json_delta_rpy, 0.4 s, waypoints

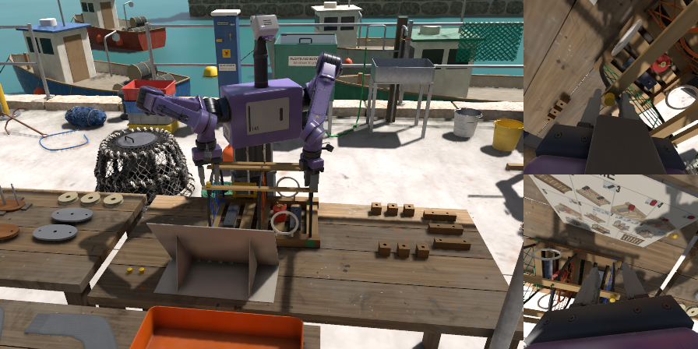R 488 -350 346, 0 0 -100, 0 -100 0, 40. L 505 32 254, 0 1 -100, -100 -9 0, 34. Base. Camera 1763 -593 1033, -84 29 -46, 33 94 -2

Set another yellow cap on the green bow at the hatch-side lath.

{"right": {"position": {"x": -9.8, "y": -72.2, "z": -42.0}, "rotation": {"roll": 0.0, "pitch": 0.1, "yaw": 6.4}}, "left": {"position": {"x": -1.1, "y": 40.2, "z": 33.9}, "rotation": {"roll": 0.0, "pitch": 0.0, "yaw": 10.7}}}
